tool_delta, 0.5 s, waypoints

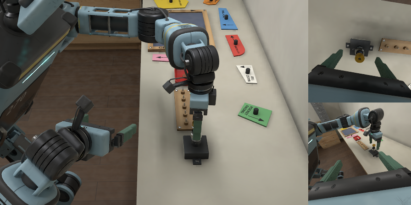R -110 615 762, 38 36 85, 92 -6 -39, 110. L 114 782 971, -1 100 0, 10 0 99, 98. Base. Camera 884, -1 59 81, 100 1 0

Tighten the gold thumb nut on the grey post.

L500500492500500500512 B500500500
